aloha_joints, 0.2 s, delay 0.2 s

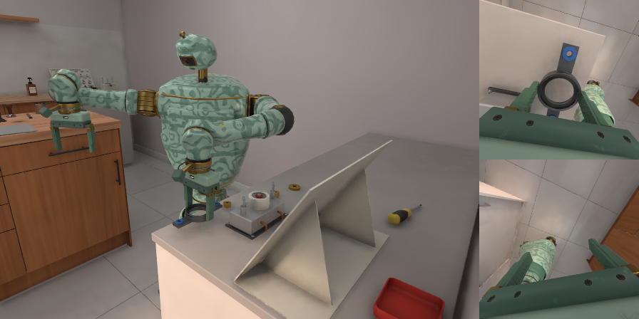R joints 122 76 -92 116 147 -128 87, 431 -372 153, 0 0 -100, 0 -100 0, 110. L joints 106 17 -96 70 127 -104 50, 608 95 48, 0 -1 -100, -57 -82 1, 76. Torso joints 224. Base. Camera 1318 274 447, -94 -9 -32, -10 99 2
[1.849, 0.303, -1.668, 1.217, 2.216, -1.811, 0.868, 0.69, 2.129, 1.321, -1.607, 2.029, 2.570, -2.238, 1.526, 1.00, 0.224, 0.000, 0.000, 0.000]

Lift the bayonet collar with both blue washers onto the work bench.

[1.799, 0.303, -1.672, 1.214, 2.156, -1.766, 0.847, 0.62, 2.129, 1.321, -1.608, 2.029, 2.569, -2.237, 1.525, 1.00, 0.224, 0.000, 0.000, 0.000]
